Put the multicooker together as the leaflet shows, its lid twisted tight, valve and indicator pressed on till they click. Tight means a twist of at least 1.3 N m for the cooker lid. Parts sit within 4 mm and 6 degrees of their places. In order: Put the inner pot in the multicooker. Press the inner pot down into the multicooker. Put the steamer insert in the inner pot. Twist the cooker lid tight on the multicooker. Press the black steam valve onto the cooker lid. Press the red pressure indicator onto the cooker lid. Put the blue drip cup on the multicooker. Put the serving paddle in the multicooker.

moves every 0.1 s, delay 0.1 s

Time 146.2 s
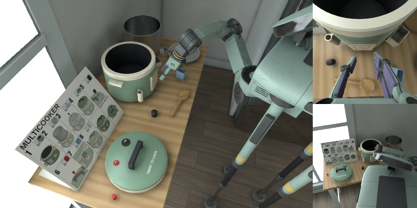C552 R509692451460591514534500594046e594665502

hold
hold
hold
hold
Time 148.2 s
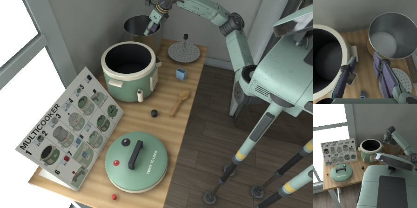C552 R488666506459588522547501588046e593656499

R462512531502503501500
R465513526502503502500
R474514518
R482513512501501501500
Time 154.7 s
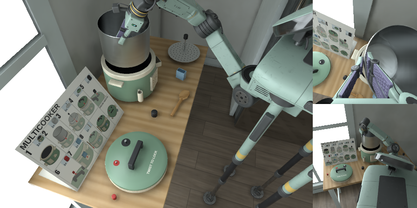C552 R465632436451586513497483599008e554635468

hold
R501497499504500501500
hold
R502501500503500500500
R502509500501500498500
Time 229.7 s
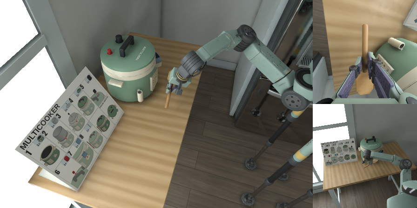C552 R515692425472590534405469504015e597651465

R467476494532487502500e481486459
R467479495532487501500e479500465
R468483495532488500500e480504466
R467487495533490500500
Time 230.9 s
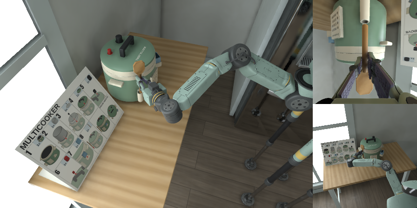C552 R483675420450521584414500449015e580648428

hold
hold
hold
R499501505500499499500
R497503509500497499500
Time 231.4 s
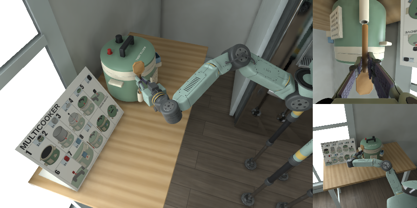C552 R482675420450521584414500449015e580648428

R497505510500497500500
R497508507500497500500
R498509504
R499511501
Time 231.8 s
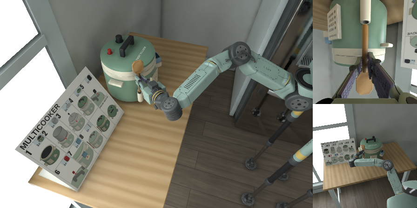C552 R481677424447521582416501446015e581648432

R500513500
R500517500
R500522500
R500525500
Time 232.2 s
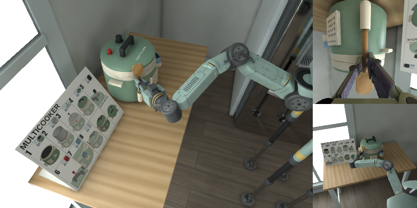C552 R481682424447521582416501445015e580650432

R500523500
R500518500
R500510499
hold
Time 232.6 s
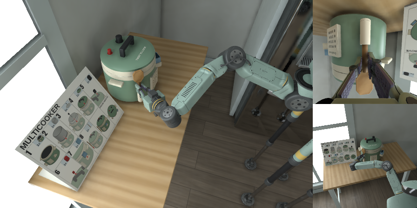C552 R481692424447521582416501445015e578654432

R500501500
hold
R500501500499500500517
hold
hold
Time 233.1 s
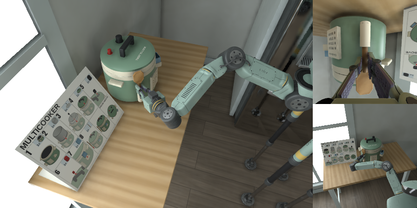C552 R481692424447521582416501445015e578655432

hold
hold
hold
hold
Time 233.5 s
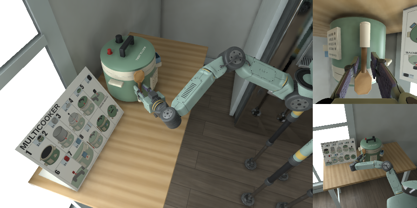C552 R481693424447521582416500445032e578655432

hold
hold
hold
hold
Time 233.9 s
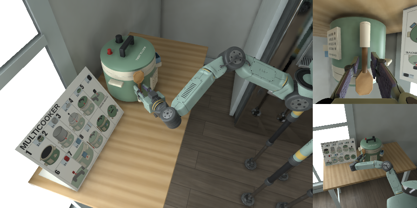C552 R481693424447521582416500445032e578655432

hold
hold
hold
hold
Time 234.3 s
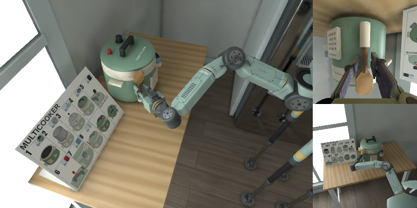C552 R481693424447521582416500445032e578655432

hold
R501500499500500500540
R506498491500500500540
R512495481500500500540
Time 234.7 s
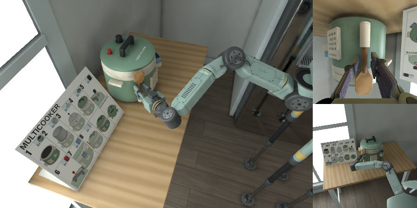C552 R481693424447521582416500445033e578655432

R519490469500500500540
R522487465500500500540
R519487470500500500534
R513488480e500496492
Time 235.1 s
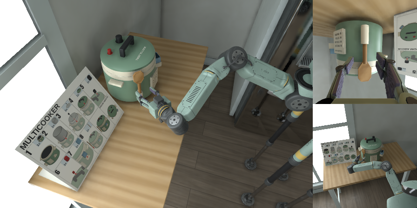C552 R488689413446521582416500445065e578652428

R507493491
hold
hold
hold
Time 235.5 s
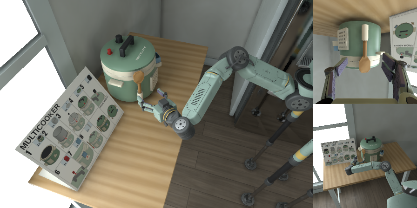C552 R492686408446521582416500445090e579650427

hold
hold
hold
hold
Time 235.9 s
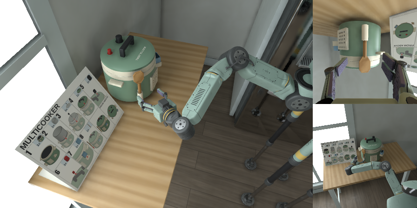C552 R492686408447521582416500445090e579650426

hold
hold
hold
hold
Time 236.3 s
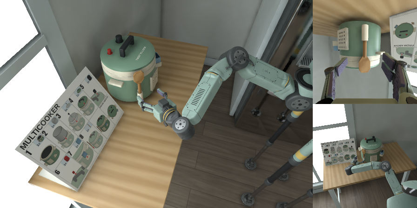C552 R492686408447521582416500445090e579650426

hold
hold
hold
hold
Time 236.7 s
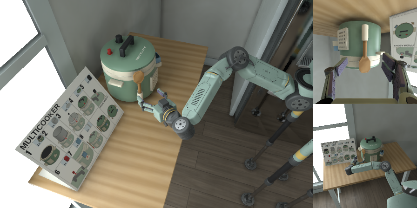C552 R492686408447521582416500445090e579650426

done
